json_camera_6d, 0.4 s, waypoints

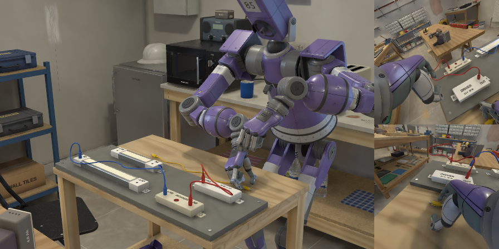R 199 207 1579, 36 93 -4, -69 23 -69, 27, tips 15 18 111, 16 76 112, 6 43 74, -10 40 65. L 176 80 1386, -18 89 41, 75 -14 64, 12, tips 18 -28 107, 17 -66 108, 6 -43 74, -10 -40 66. Base. Camera 689, -1 -95 -31
{"right": {"position": [0.199, 0.207, 1.579], "rotation": [0.635, -0.271, -0.724, -0.686, 0.234, -0.689], "gripper": 0.027, "thumb": [0.015, 0.018, 0.111], "index": [0.016, 0.076, 0.112], "middle": [0.006, 0.043, 0.074], "ring": [-0.010, 0.040, 0.065]}, "left": {"position": [0.176, 0.080, 1.386], "rotation": [-0.634, -0.424, 0.647, 0.752, -0.144, 0.643], "gripper": 0.012, "thumb": [0.018, -0.028, 0.107], "index": [0.017, -0.066, 0.108], "middle": [0.006, -0.043, 0.074], "ring": [-0.010, -0.040, 0.066]}, "base": [0.000, 0.000, 0.000]}

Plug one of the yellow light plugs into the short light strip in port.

{"right": {"position": [0.199, 0.213, 1.581], "rotation": [0.635, -0.271, -0.724, -0.686, 0.234, -0.689], "gripper": 0.028, "thumb": [0.016, 0.018, 0.107], "index": [0.016, 0.076, 0.108], "middle": [0.006, 0.043, 0.075], "ring": [-0.010, 0.040, 0.067]}, "left": {"position": [0.176, 0.079, 1.387], "rotation": [-0.634, -0.424, 0.647, 0.752, -0.144, 0.643], "gripper": 0.012, "thumb": [0.017, -0.028, 0.107], "index": [0.017, -0.066, 0.108], "middle": [0.006, -0.044, 0.074], "ring": [-0.010, -0.040, 0.066]}, "base": [0.000, 0.000, 0.000]}
